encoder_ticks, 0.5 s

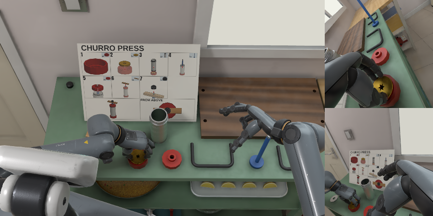R joints 7 65 -4 114 111 -59 11, 503 -213 315, -28 69 -66, 91 41 3, 96, tips 17 -11 122, 29 104 124, 6 105 125, -13 40 67. L joints 18 41 -54 106 41 -46 -5, 471 60 44, 0 1 -100, -51 86 1, 37, tips 15 -22 123, 26 -73 124, 6 -77 125, -14 -43 57. Torso joints 780. Base. Camera -59 -193 1223, 52 17 -84, 31 -95 0
2131,2793,1999,3343,3308,1376,2172,96,17,-11,122,29,104,124,6,105,125,-13,40,67,2256,2516,1435,3255,2519,1524,1996,37,15,-22,123,26,-73,124,6,-77,125,-14,-43,57,780,0,0,2048

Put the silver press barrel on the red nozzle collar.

2367,2631,1827,3183,3270,1216,1856,88,17,-5,124,29,97,126,6,99,125,-13,40,67,2255,2519,1436,3260,2519,1521,1997,93,17,7,124,28,-101,124,6,-101,125,-13,-41,66,780,0,0,2048
